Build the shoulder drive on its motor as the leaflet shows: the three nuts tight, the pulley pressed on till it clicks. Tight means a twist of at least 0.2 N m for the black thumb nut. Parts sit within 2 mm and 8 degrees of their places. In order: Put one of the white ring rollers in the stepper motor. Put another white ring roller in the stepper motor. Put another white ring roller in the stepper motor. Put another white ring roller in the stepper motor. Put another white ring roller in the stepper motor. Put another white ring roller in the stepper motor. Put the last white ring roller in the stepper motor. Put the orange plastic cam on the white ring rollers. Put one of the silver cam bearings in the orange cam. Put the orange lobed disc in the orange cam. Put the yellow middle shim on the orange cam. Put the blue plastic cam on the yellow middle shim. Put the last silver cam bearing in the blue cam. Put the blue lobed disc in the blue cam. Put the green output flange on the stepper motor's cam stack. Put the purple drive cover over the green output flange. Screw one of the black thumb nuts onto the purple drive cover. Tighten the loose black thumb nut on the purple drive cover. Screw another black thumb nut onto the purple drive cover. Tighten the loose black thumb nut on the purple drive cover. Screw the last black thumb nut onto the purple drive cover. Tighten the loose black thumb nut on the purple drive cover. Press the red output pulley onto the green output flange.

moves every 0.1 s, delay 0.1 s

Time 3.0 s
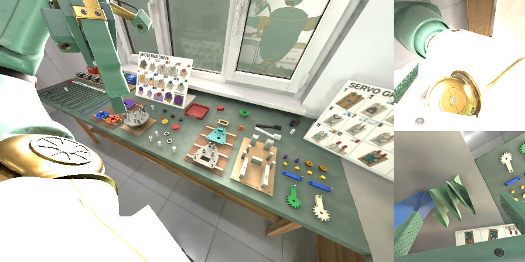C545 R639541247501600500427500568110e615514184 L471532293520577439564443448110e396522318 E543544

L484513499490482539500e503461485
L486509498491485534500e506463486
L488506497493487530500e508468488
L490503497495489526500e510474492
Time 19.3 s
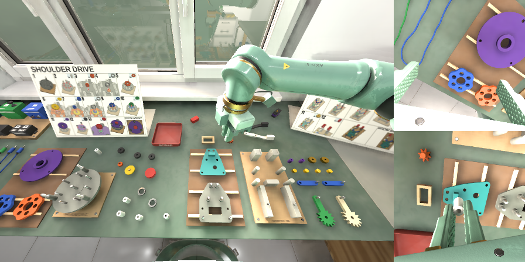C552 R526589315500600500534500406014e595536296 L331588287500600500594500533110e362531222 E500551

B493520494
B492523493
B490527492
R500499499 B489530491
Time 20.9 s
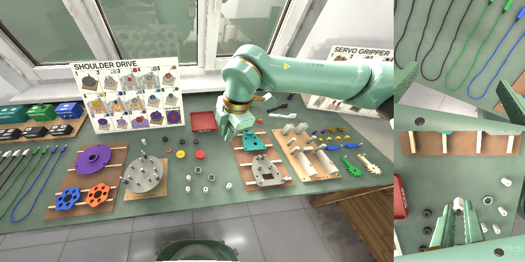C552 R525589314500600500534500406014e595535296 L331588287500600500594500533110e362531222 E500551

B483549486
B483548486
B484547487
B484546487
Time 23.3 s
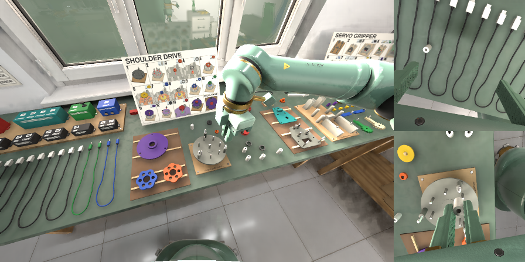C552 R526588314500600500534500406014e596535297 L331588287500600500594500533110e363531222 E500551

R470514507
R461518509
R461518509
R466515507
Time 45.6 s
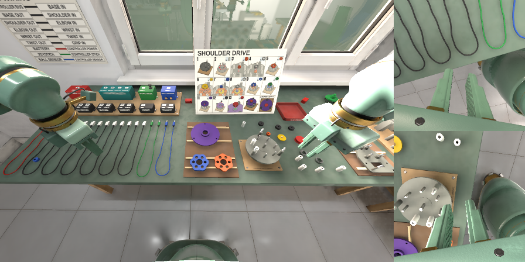C552 R580585299500600500534500406020e635535252 L425588301500600500585500447020e368538257 E500551

hold
hold
hold
hold
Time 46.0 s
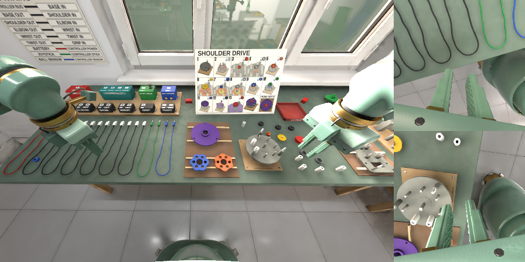C552 R580585299500600500534500406020e635535252 L425588301500600500585500447020e368538257 E500551

R499500501500500500506
R497502507
R495505516
R490509529
R485512540
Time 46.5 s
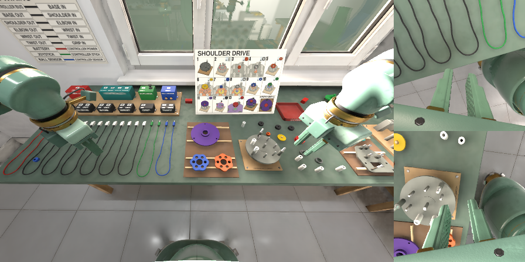C552 R579586304500600500534500406026e632535259 L425588301500600500585500447020e368538257 E500551

R483514546
R483514547
R483514548
R483514549
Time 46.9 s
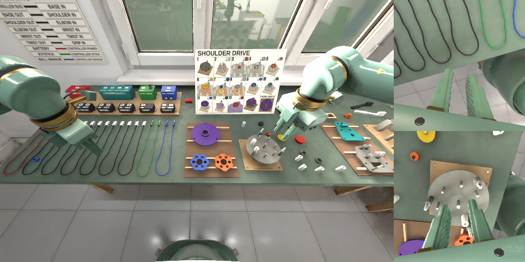C552 R573592322500600499534499406026e625536272 L425588301500600500585500447020e368538257 E500551

R482515549
R482514548
R483515547
R484516545
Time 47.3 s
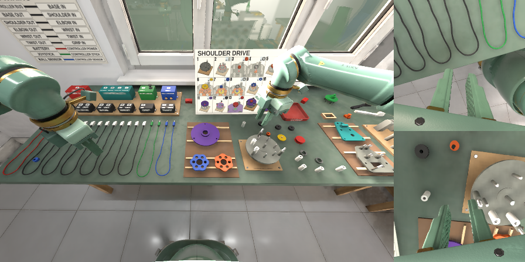C552 R564599346500600499534499406026e605540291 L425588301500600500585500447020e368538257 E500551

R488520534
R493524521
R497520510
R499513503
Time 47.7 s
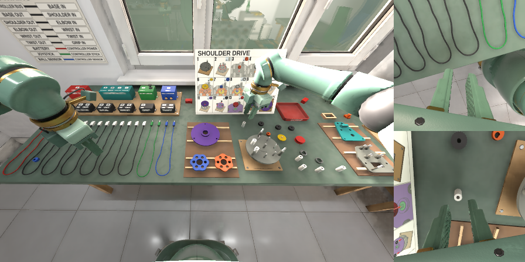C552 R560609359500600499534499406026e594545297 L425588301500600500585500447020e368538257 E500551

R500506500
hold
hold
R499505498
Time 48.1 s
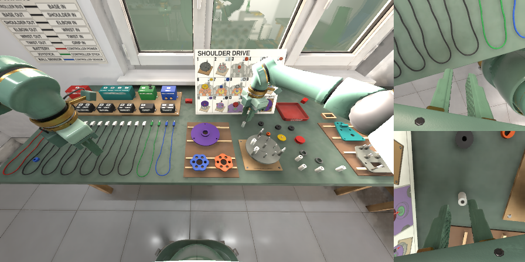C552 R560611359500600500534500406026e594546297 L425588301500600500585500447020e368538257 E500551

R498511497
R497517496
R497519496
R498515497
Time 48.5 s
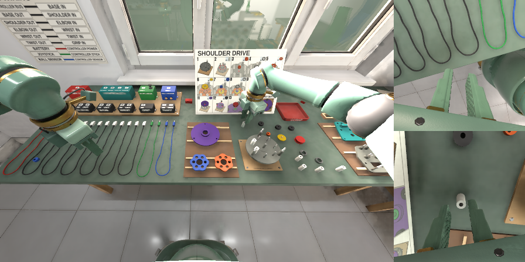C552 R559617358500600500534500406026e594550296 L425588301500600500585500447020e368538257 E500551

R499509499
hold
R500501499
R500500500500500500485
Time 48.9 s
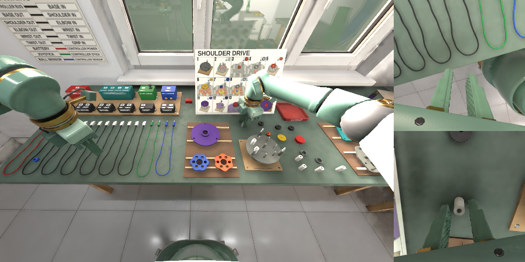C552 R558621358500600500534500406026e593552296 L425588301500600500585500447020e368538257 E500551

hold
hold
hold
hold
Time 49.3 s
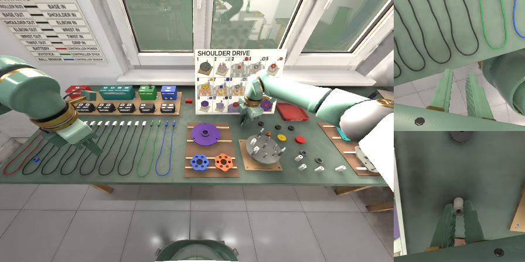C552 R558621358500600500534500406013e593552296 L425588301500600500585500447020e368538257 E500551

hold
R501491499
R501481497
R501468490
R503460481
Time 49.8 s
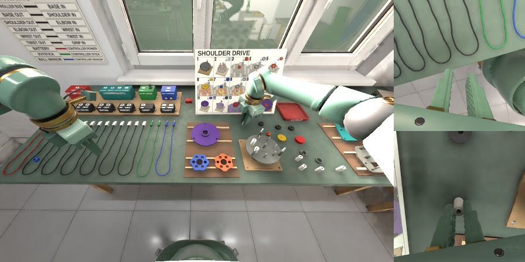C552 R558616357500600500534500406013e596547295 L425588301500600500585500447020e368538257 E500551

R505464467
R507473455
R508482449e534488476
R507488446
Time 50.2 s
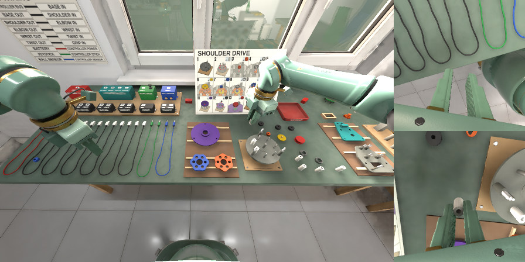C552 R560602342500600501534501406013e611540286 L425588301500600500585500447020e368538257 E500551

R507490446
R508490447
R507491454
R505493462
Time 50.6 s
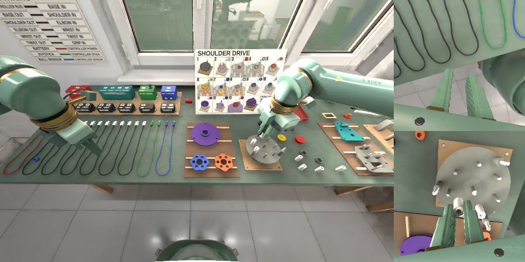C552 R563598321500600501534501406013e621539277 L425588301500600500585500447020e368538257 E500551

R503495474
R502497484
R501499492
hold
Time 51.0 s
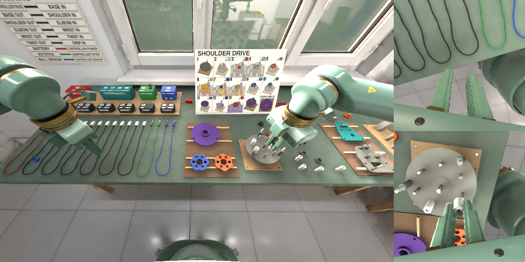C552 R565595309500600501534501406013e626539270 L425588301500600500585500447020e368538257 E500551

hold
hold
R497502498
R494506497
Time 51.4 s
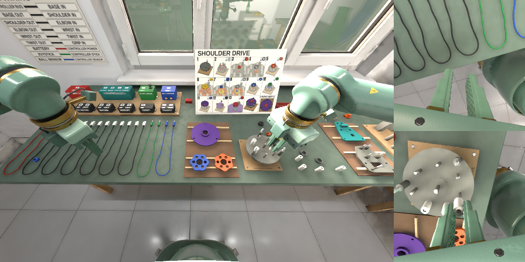C552 R564596309500600500534500406013e626539271 L425588301500600500585500447020e368538257 E500551

R495510498500500499500
R498512499
R500511499
R500508499
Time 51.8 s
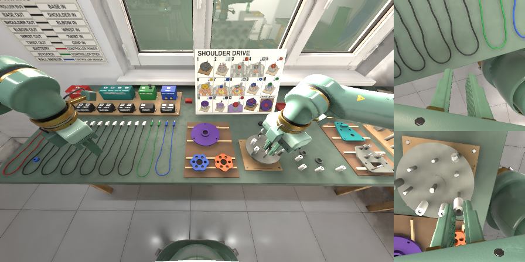C552 R563600308501600500534500406013e625541272 L425588301500600500585500447020e368538257 E500551

R500505499
R500504500
hold
hold
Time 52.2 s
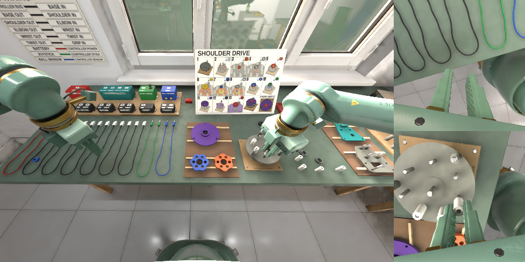C552 R563603308501600500534500406013e625542272 L425588301500600500585500447020e368538257 E500551

hold
R500505499
R500511499
R500512500
R500509500
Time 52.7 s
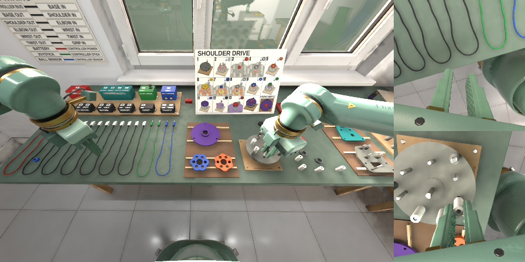C552 R563605308501600500534500406013e625543272 L425588301500600500585500447020e368538257 E500551

R500505499
R500502499500500500507
hold
R500500500
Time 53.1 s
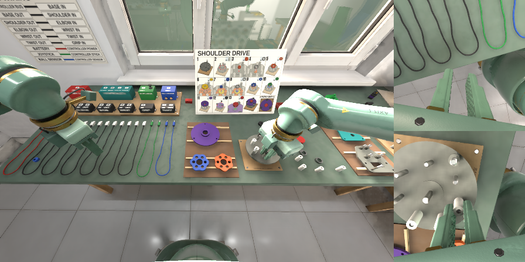C552 R563608308501600500534500406020e625544272 L425588301500600500585500447020e368538257 E500551

hold
hold
hold
R500492499
R500483499
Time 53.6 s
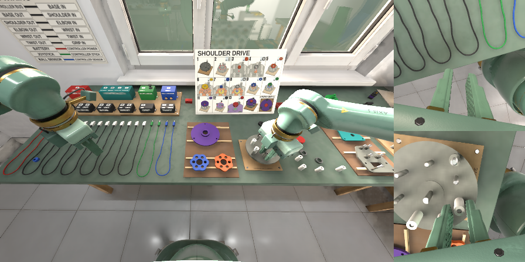C552 R563608308501600500534500406020e625544272 L425588301500600500585500447020e368538257 E500551

R500471499e502484499
R501462500500499500500
R509465501500494500500
R520476502500488500506
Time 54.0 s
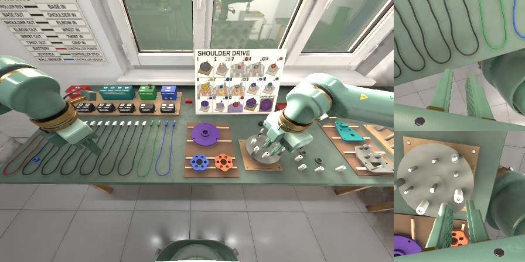C552 R564594308500600500535500407020e626537270 L425588301500600500585500447020e368538257 E500551

R532493503499481501500
R539507504499476501500
R542513504500474500500
R542513504501473500500
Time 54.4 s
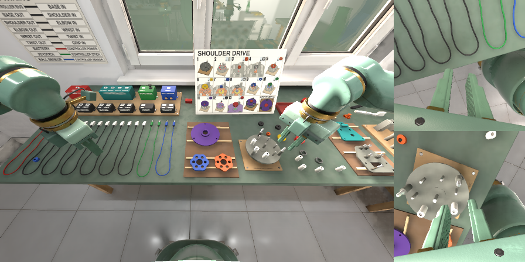C552 R578593310499600500562500422026e632536259 L425588301500600500585500447020e368538257 E500551

R542513504501473500500
R542513504500474500500
R540515503500475500500
R536518503501477500500
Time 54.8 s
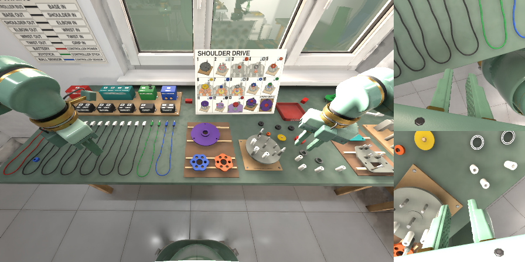C552 R595598311499600500586500448026e635538252 L425588301500600500585500447020e368538257 E500551

R522522502501486499500
R507525500
R500520500
R500512500500500500500
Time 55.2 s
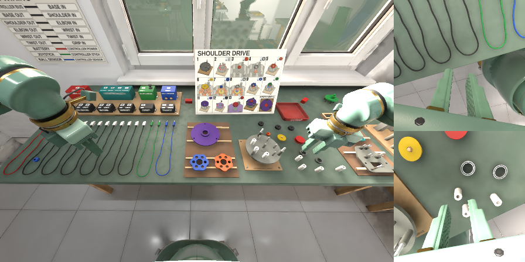C552 R605609312500600500595500468026e636540249 L425588301500600500585500447020e368538257 E500551

R500505499
hold
hold
R499505499
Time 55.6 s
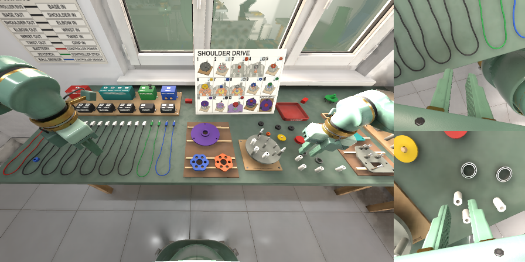C552 R605611312500600500595500468026e636541249 L425588301500600500585500447020e368538257 E500551

R498511498
R498516498
R498518498
R498515498e499501503
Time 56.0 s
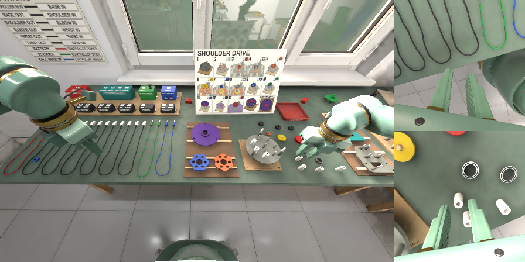C552 R604617312500600500595500468026e636542250 L425588301500600500585500447020e368538257 E500551

R499509499e499499503
R500503500
hold
hold
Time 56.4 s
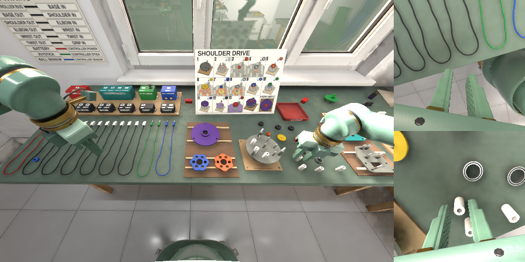C552 R604621311500600500595500468026e635542251 L425588301500600500585500447020e368538257 E500551

R500500500500500500485
hold
hold
hold
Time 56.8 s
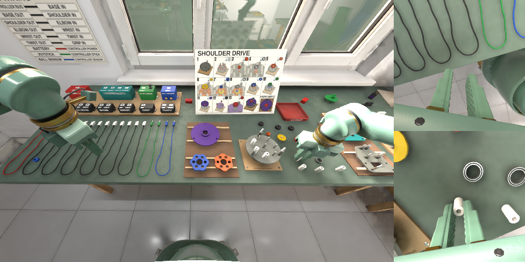C552 R604621311500600500595500468014e635542251 L425588301500600500585500447020e368538257 E500551

R500500499500500500497
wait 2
R500492500
R497484501
R487475505
R476469509
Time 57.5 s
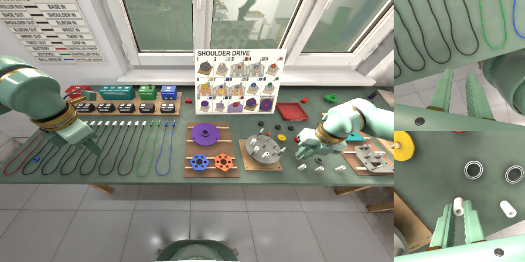C552 R601614312500600500595500468014e635541251 L425588301500600500585500447020e368538257 E500551

R466471514
R459477517
R457480517500500500500
R457480517
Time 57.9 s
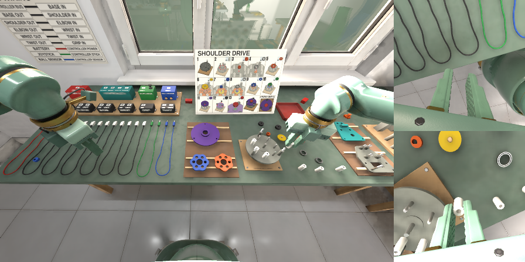C552 R585604319500600500595500468014e630538264 L425588301500600500585500447020e368538257 E500551

R457480517e477490535
R460483516
R466491514
R475501510
